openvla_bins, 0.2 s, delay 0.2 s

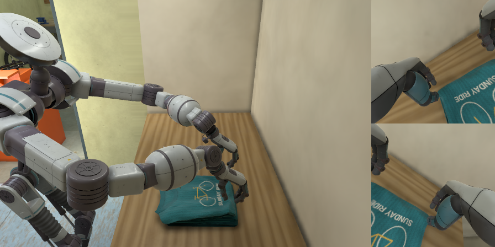R 192 308 1191, -3 88 48, 100 2 1, 23, tips 22 36 153, 30 79 154, 6 80 154. L 193 201 1391, -4 87 48, -100 -3 -1, 21, tips 22 -38 153, 30 -79 154, 6 -79 154. Base. Camera 994, -1 -88 -48

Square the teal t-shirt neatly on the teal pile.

126 138 133 130 129 127 30 128 129 128 128 126 129 128 127 128 126 137 133 128 128 127 31 128 127 128 128 130 128 128 129 128 128 128 128
